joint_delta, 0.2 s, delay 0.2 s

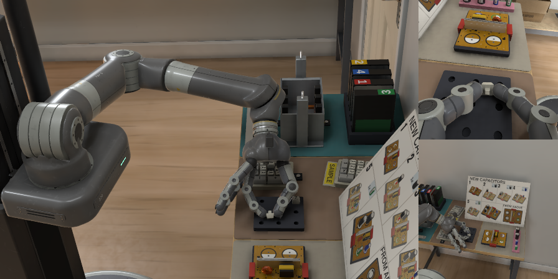R joints -97 104 -88 109 30 81 136, 512 115 33, 23 -79 -57, -96 -29 2, 13, tips 0 -21 176, 30 113 166, 0 16 179, -30 114 166. Torso joints 688. Camera 812 -1008 1180, -28 73 -63, 95 30 -7

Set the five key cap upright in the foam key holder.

R500500500500500500500507t500496500i500500500m500504500r500501499
